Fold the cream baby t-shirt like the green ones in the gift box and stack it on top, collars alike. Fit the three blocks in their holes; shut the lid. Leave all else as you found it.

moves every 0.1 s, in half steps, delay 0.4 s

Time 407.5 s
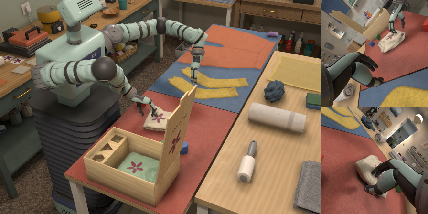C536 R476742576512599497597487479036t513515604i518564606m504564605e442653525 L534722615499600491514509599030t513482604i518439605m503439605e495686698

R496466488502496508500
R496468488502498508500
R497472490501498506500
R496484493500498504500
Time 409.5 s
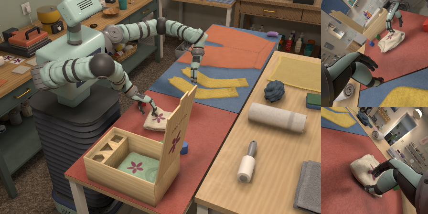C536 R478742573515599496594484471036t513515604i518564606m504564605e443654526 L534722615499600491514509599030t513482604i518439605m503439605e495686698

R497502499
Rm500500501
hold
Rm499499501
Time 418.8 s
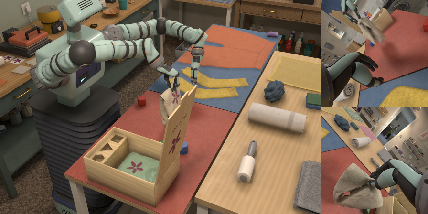C536 R508697557507600497592492462001t513529605i518543606m504544606e428635519 L534722615499600491514509599030t513482604i518439605m503439605e495686698

R528506490497504495500
R531506490497504495500
R531510490499504494500
R535516489
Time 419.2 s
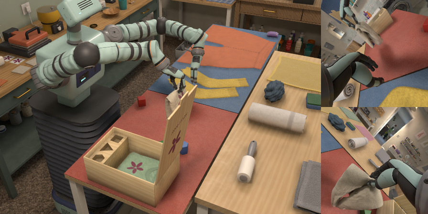C536 R514698555510599496591489460001t512529605i518543606m504544606e432638521 L534722615499600491514509599030t513482604i518439605m503439605e495686698

R537520489498502496500
R534526491497504495500
R524530494497504495500
R508532503498504496500
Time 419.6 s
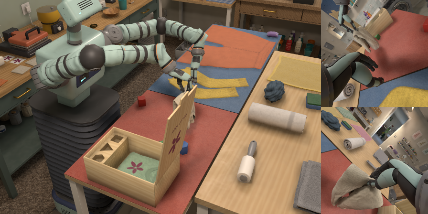C536 R522701553513599494589486458001t512529605i518543606m504544606e436643523 L534722615499600491514509599030t513482604i518439605m503439605e495686698

R489532510e512510514
R474532516
R465534520502502499500
R464532521
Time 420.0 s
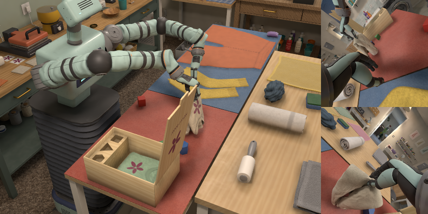C536 R529708551515599492588483456001t512529605i518543606m504544606e440649526 L534722615499600491514509599030t513482604i518439605m503439605e495686698

R465532519500502500500
R464530517
R464530517
R462528518
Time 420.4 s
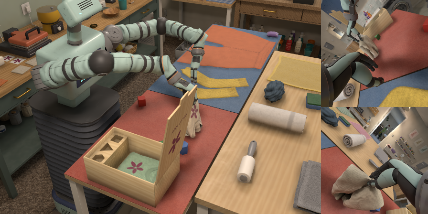C536 R524716555516598492587482454001t512529605i518543606m504544606e441649527 L534722615499600491514509599030t513482604i518439605m503439605e495686698

R462526518
R465526519
R465526519
R465526516
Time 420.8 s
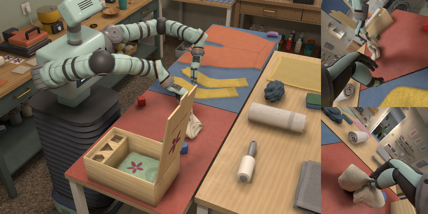C536 R517723559516598492587482454001t512529605i518543606m504544606e441649527 L534722615499600491514509599030t513482604i518439605m503439605e495686698

R465524516
R467524515
R469524514
R471522513501500502500
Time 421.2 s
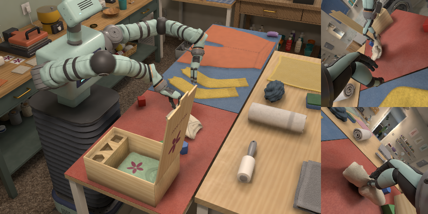C536 R510729563516598492587482454001t512529605i518543606m504544606e442650529 L534722615499600491514509599030t513482604i518439605m503439605e495686698

R471522513
R472520512
R474520511e507506514
R478518509
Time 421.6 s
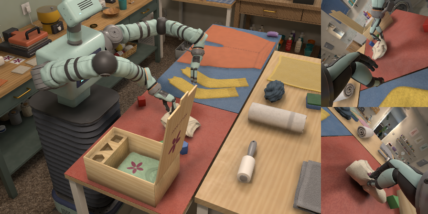C536 R503735567516598492587483454001t512529605i518543606m504544606e443652530 L534722615499600491514509599030t513482604i518439605m503439605e495686698

R479516511501500502500
R480514508
R481512507
R481512507
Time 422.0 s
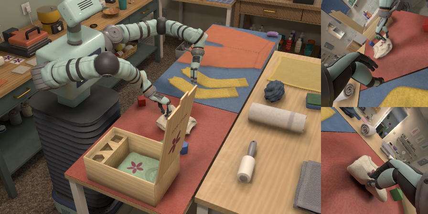C536 R498741569515599492587483454001t512529605i518543606m504544606e445653533 L534722615499600491514509599030t513482604i518439605m503439605e495686698

R483510507
R490504503
R496500500
hold
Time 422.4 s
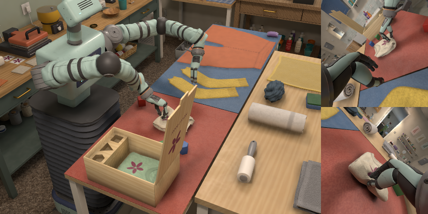C536 R494744572514599493587484453001t512529605i518543606m504544606e446655535 L534722615499600491514509599030t513482604i518439605m503439605e495686698

hold
hold
Rt503525489i498484493m500493496
Rt502510495i499498498m500504498
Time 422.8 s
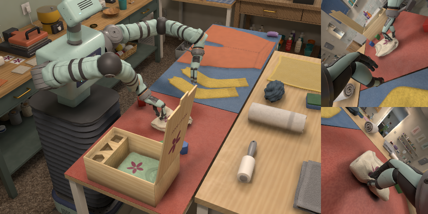C536 R493746572514599493587484453001t512529605i518543606m503544606e446656535 L534722615499600491514509599030t513482604i518439605m503439605e495686698

Rt501492499i500514501m500512500
Rt501486499i500520499m501516500
Rt501483500i500521499m501517500
Rt500488500i500513499m500511500
Rt500495500i500504500
Rt499500500m500501500
Rt500501500
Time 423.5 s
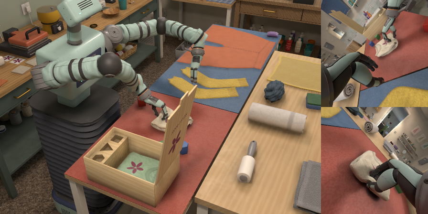C536 R493746572514599493587484453027t513519604i518560606m504558605e446656535 L534722615499600491514509599030t513482604i518439605m503439605e495686698

hold
hold
hold
hold
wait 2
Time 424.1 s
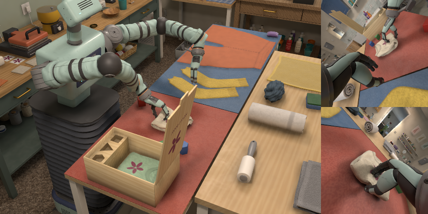C536 R493746572514599493587484453036t513515604i518564606m504563605e446656535 L534722615499600491514509599030t513482604i518439605m503439605e495686698

hold
R496486500500496500500 L490496494500496500500t500503500i500497500m500497500
R495472498500492500500 L485498488500492500500
R494464497501490502500 L477498483500488500500
R493462495501488502500 L473498478497484499500
R492464493501486502500 L469500476497482499500
R494466492501484502500 L466502473498482501500
R492474489500484500500 L458504468498478501500
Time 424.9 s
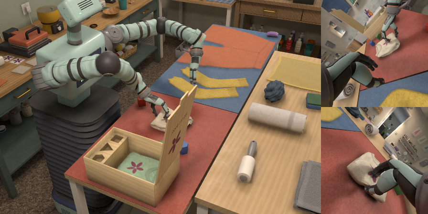C536 R492741572514599494589485458036t513515604i518564606m504563605e444652532 L531722613499600491508509599035t512485604i518437605m503436605e494685699

R490480485500484500500 L454504463497472499500
R488484481500482500500 L447506460497468499500
R487484480500482500500 L443510460497468499500
R486488478500482500500 L442512458497470499500
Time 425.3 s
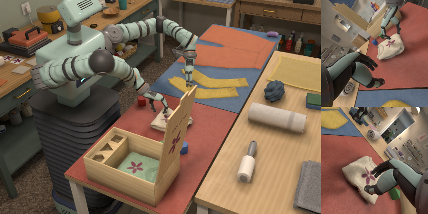C536 R491735570514599496594486468036t513515604i518564606m504563605e440648526 L524723607501599490493510599036t512485604i518436605m503436605e493684700

R487492480500482500500 L444512457497470499500
R488494481500484500500 L448512457497470499500
R488496481500486500500 L454512459497474499500
R490498485500488500500 L459514460498476501500
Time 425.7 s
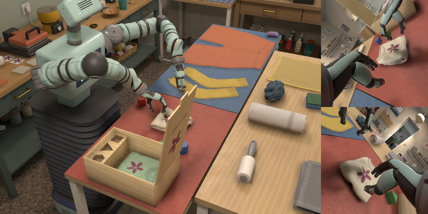C536 R489732566514599497597486481036t513515604i518564606m504563605e435647517 L513726598504599489470512595036t512485604i518436605m503436605e495684698

R491498487500488500500e484502479 L463514463498478501500
R492500489500490500500e488500486 L468512469499482498500
R494500492500494500500 L475510474500486500500
R496498497500496500500 L484506486
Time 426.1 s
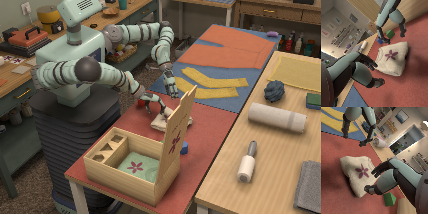C536 R487732563514599499599486493036t513515604i518564606m504563605e430648511 L503729589507599488452513587036t512485604i518436605m503436605e500691688

R497498499 L494500497
hold
hold
hold
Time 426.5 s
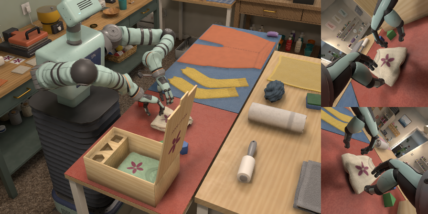C536 R486732561514599499599486498036t513515604i518564606m504563605e428647508 L498732584508599489443514581036t512485604i518436605m503436605e502695679

hold
R495504503502504499500 L493506499499496498500
R491514505502506499500 L489514501499492498500
R490522507499508498500 L488522502499490498500
R490528507499512498500 L488528502499490498500
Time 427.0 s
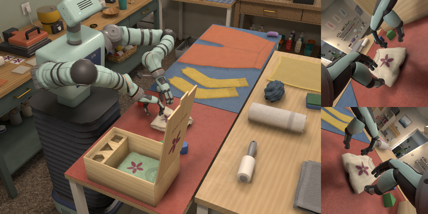C536 R486732561514599499599486498036t513515604i518564606m504563605e428648508 L498732584508599489443514581036t512485604i518436605m503436605e502695679

R492532506499510498500 L489532501499490498500
R495534503499508498500 L494534501500492500500
R496534500 L496534500500496500500
R497532499 L497532499
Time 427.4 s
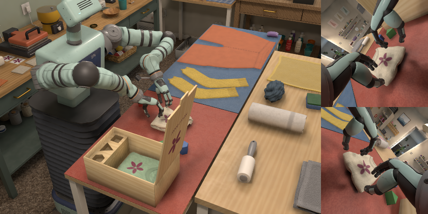C536 R485736562515599499599485493036t513515604i518564606m504563605e432652510 L496736584510599489439515578036t512485604i518436605m503436605e501700678

R500526500e510524502 L499524498
R500518500e507518501 L498518501
R497510499e503510501 L498510501e498502501
Re501502502
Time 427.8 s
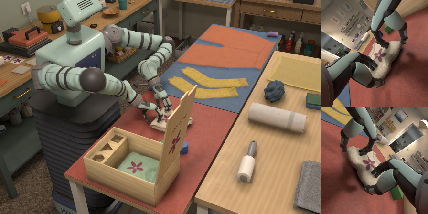C536 R484744562515599498598484488036t513515604i518564606m504563605e435659510 L495744584510599489435515575036t512485604i518436605m503436605e500706677

hold
Lm501500500
Rm499500500
hold
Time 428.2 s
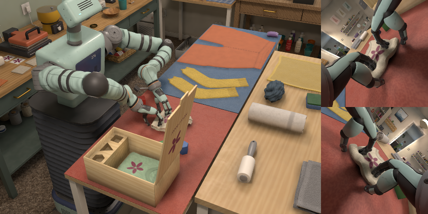C536 R484748562516599498598484488036t513515604i518564606m504563605e436661511 L496748584511599489435516575036t512485604i518436605m503436605e499707678

Rt500505500i500494500m500495500 Lt500495500i500505500m500505500
hold
Ri500494500 Lt500495500
Rt500504500i500494500m500495500 Lt500496500i500505500m500505500
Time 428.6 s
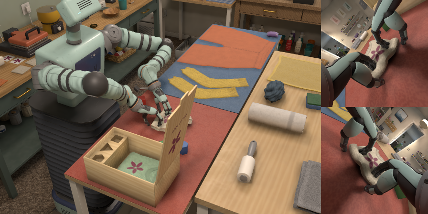C536 R484748562516599498598484488036t513515604i518564606m503563605e436661511 L496748584511599489435516575036t512485604i518436605m504436605e499707678

Rt500504500i500494500m500495500 Lt500496500m500505500
Ri500493499 Lt500496500i500505500m500505500
Rt500504500i500493499m500495500 Lt500496500i500505500m500505500
Rt500504500i500493499m500495500 Lt500496500i500505500m500506500
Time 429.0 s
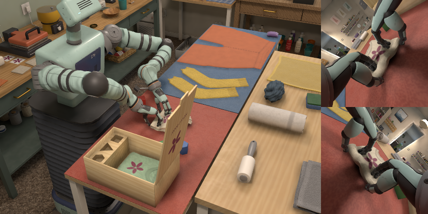C536 R484748562516599498598484488027t513519604i518559606m504559605e436661511 L496748584511599488435516575028t513481604i518439605m504440605e499707678

Rt500504500m500495500 Lt500496500i500506500
Rt500504500i500495500m500495500 Lt500496500i500506500m500506500
Rt500505500i500495500m500495500 Lt500495500i500507500m500507499
Ri500494500m500494500 Lt500495500i500508499m500507499
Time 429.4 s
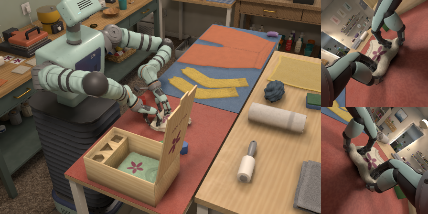C536 R484748562516599498598484488018t513523604i518553605m504554605e436661511 L496748584511599488435516575021t513477605i518443606m504443606e499707678

Rt499505500i500493500m500494500 Lt500495500i500509499m500503499
Rt499506500i500492499m500493499 Lt500494500i499504499
Rt499507500i500491498m500498499 Lt499493499
Rt500504499i499495498m500496498 Lt499492499
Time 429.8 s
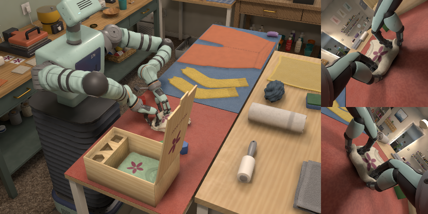C536 R484748562516599498598484488011t513527605i518549606m504551606e436661511 L496748584511599488435516575013t513473605i518447606m504447606e499707678

Rt500515495i498489496m500492497 Lt499492499i500503499
Rt502524490i497484493m500488495 Lt500493498i500507498m500503499
Rt503530487i498481491m501487495 Lt501484494i499514496m500507498
Lt502475489i499520493m500511496
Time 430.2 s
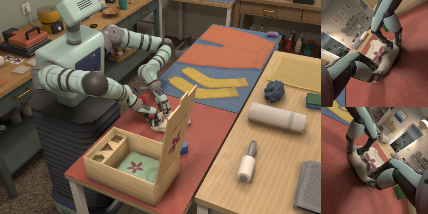C536 R484748562516599498598484488007t513527606i519544606m503549607e436661511 L496748584511599488435516575009t513470605i518448606m504448606e499707678

Lt503474487i498521491m500511495
hold
Ri498481491 Li495518492
Li492514493
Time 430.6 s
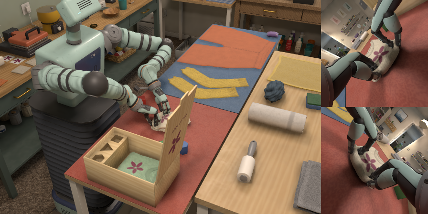C536 R484748562516599498598484488004t513528606i518543606m504546606e436661511 L496748584511599488435516575005t513467605i518449606m503448606e499707678

Li492513494
Li493515494
Li497517493
hold
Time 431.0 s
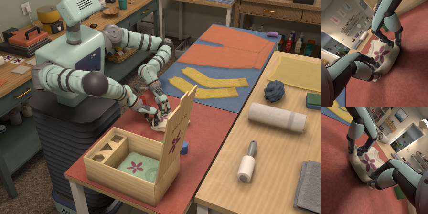C536 R484748562516599498598484488004t513528606i518543606m505545606e436661511 L496748584511599488435516574003t514467605i525454605m503450605e499707678

hold
hold
hold
hold
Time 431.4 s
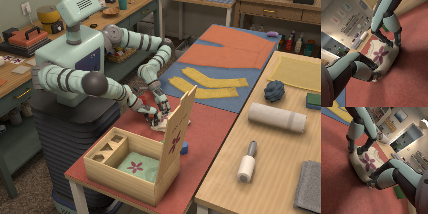C536 R484748562516599498598484488004t514528606i518543606m505545606e436661511 L495748584511599488435516575003t511467605i517452606m503450605e499707678

hold
R499492498 L503494501
R501482497501500502500 L504484500
R503474496 L504474500501500502500
R502468495501500502500 L504466500504500503500
R500464496499500503500 L504462500
R500464496500500504500 L504462498
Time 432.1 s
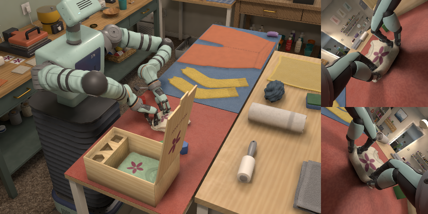C536 R485746562515599498598485488003t514528606i518543606m505545606e436660511 L496746584510599489435515575003t510467604i515452606m503450605e500706677

R503468496 L504468498501500502500
R503474496m499490494e491480500 L502476499
R499486498e497484506 L500484500
R497494499e499494503
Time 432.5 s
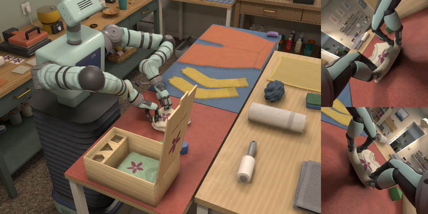C536 R485739561513599498598487488003t514528606i518543606m505545606e433653510 L497739584509599490435514575003t511467604i515452606m503450605e501701677

hold
hold
hold
hold
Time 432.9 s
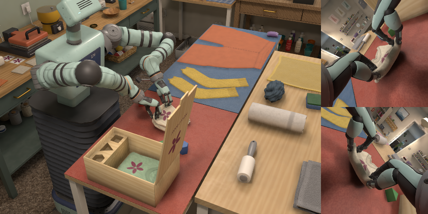C536 R486736561512599499598487488003t513528606i518543606m503545606e432650511 L498736583508599490435513575003t511467604i515452606m503450605e502699676

L498498501
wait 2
R499492498 L500492500503498501500
R501484497 L504484498
R504476495 L504476495
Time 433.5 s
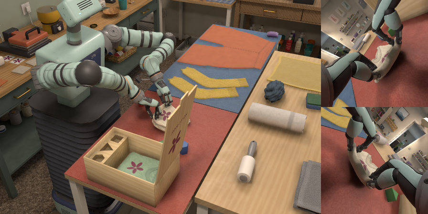C536 R486736561513599499598487488003t513528606i518543606m503545606e432650510 L498736583508599490435513575003t511467604i515452606m503450605e502699676

R506472495501500502500 L507472496
R508470494 L509470495
R511466492 L512466494
R513464491 L514464493
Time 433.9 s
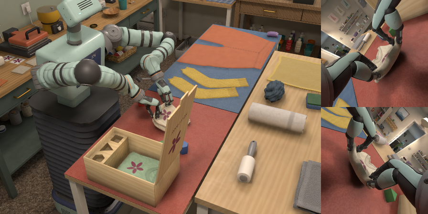C536 R487733560513599499598487488003t513528606i518543606m503545606e430648510 L499734583508599491435512575003t511467604i515452606m503450605e503697675

R513462491 L513462491501500502500
R515460490499500503500 L515460490
R517458489 L518458491
R519458488 L519458490502500499500
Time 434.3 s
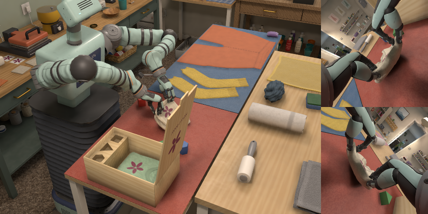C536 R490727558512599499599488488003t513528606i518543606m503545606e427644510 L502727582508599491435512575003t511467604i515452606m503450605e504692674

R520458487 L521460489
R522460486e490480507 L522460486501500502500
R524460485500500500500 L524458485
R524460485501500502500 L525458487
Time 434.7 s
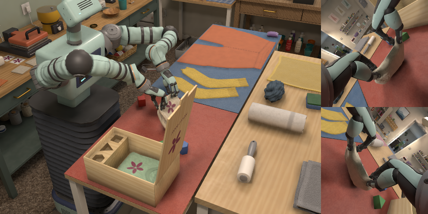C536 R494718556510599499599490488003t513528606i518543606m503545606e424639511 L506719579507599492435510575003t511467604i515452606m503450605e505687672

R522460486 L523460488502500499500
R519460488 L520460487
R517460489 L517462489
R513462491 L514462493500500500500
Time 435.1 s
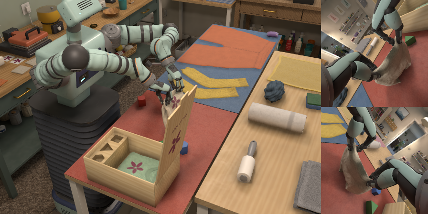C536 R500710553509600499599491488003t513528606i518543606m503545606e422635512 L512710576506600493435509575003t511467604i515452606m503451605e506682670

R511464492 L512462494
R510466493498500501500 L511466494
R508468494 L508470494
R506472495 L507472496
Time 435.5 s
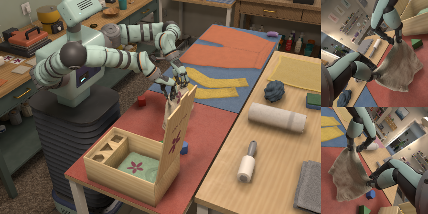C536 R504702551509600500599491488003t513528606i518543606m503545606e421633513 L516703574506600494435508575003t511467604i515452606m503451605e506678666

R504476495 L504474498
R501482497 L502482499
hold
hold
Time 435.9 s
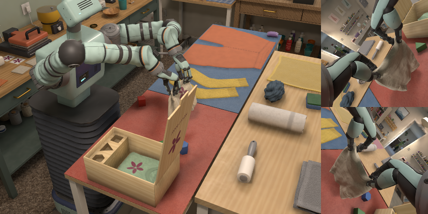C536 R507696549508600499599491488003t513528606i518543606m503545606e420632513 L519696572506600494435508575003t511467604i515452606m503451605e506674664

hold
hold
hold
hold
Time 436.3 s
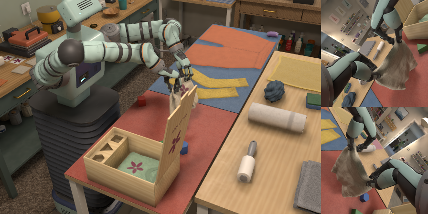C536 R507694549509600499599491488003t513528606i518543606m503545606e420631513 L519694572506600494435509575003t511467604i515452606m503451605e506673664

hold
hold
hold
hold
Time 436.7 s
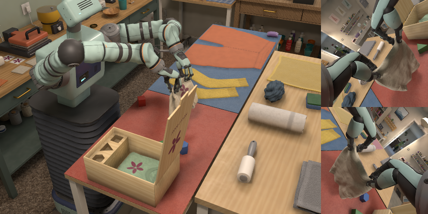C536 R507694549509600499599491488003t513528606i518543606m503545606e420631513 L519694572506600494435509575003t511467604i515452606m503451605e506674664

hold
hold
hold
hold
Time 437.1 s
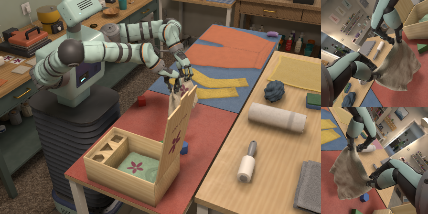C536 R507694549509600499599491488003t513528606i518543606m503545606e420631513 L519694572506600494435509575003t511467604i515452606m503451605e506674664

hold
hold
hold
hold
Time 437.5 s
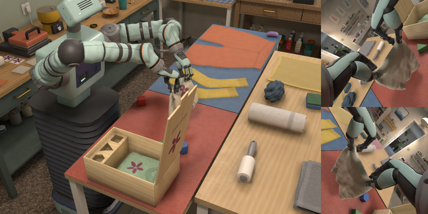C536 R507694549509600499599491488003t513528606i518543606m503545606e420631513 L519694572506600494435509575003t511467604i515452606m503451605e506674664

hold
hold
hold
hold
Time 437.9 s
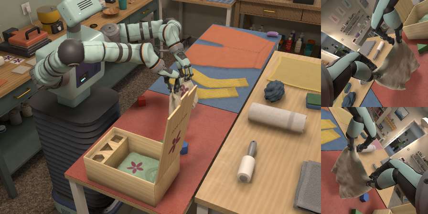C536 R507694549509600499599491488003t513528606i518543606m503545606e420631513 L519694572506600494435509575003t511467604i515452606m503451605e506674664

hold
hold
hold
hold
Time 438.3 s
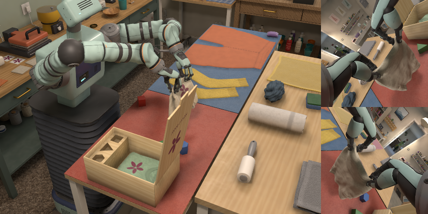C536 R507694549509600499599491488003t513528606i518543606m503545606e420631513 L519694572506600494435509575003t511467604i515452606m503451605e506674664

hold
hold
hold
hold
R496484493 L497484495
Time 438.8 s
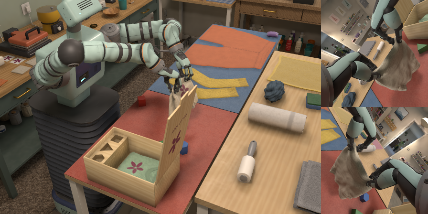C536 R507694549509600499599491488003t513528606i518543606m503545606e420631513 L519694572506600494435509575003t511467604i515452606m503451605e506674664

R495470487 L494470489
R493462483 L493462483
R492458480 L492456480
R489454474 L491454473
R488454468 L489454470
